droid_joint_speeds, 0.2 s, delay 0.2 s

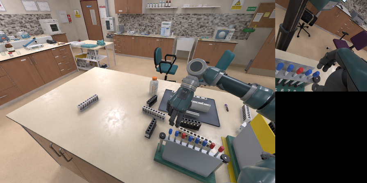R joints 75 93 -67 107 134 -100 -87, 318 -347 280, -6 6 -100, -32 94 7, 36, tips 15 23 124, 23 72 125, 5 75 124, -10 40 66, -21 39 59. Torso joints 897. Base. Head -29 35. Camera 129 -48 654, 71 -39 -58, -48 -88 0

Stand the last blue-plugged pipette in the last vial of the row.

[0.10, -0.06, 0.17, -0.35, 0.00, -0.40, -0.02, 0.59, 0.000, 0.000, 0.000, 0.000, 0.000, 0.000, 0.000, 0.000, 0.000, 0.000, 0.000, 0.000, 0.000, 0.000, 0.000, 0.000, 0.000, 0.000, 0.00, 0.00, 0.00]
